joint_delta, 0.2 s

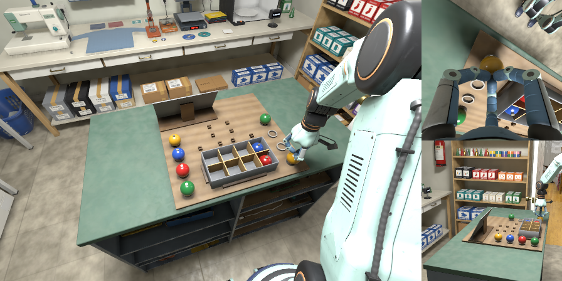R joints 33 27 109 6 38 -129, 378 -258 927, -1 0 -100, -2 100 0, 6, tips 0 -11 133, 10 6 133, -8 5 133. Torso joints 289. Base. Camera 46 187 1536, 62 -19 -76, -30 -95 0

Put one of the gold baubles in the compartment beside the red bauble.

R501481496498522502494t500504497i494497496m503498497 B500500500
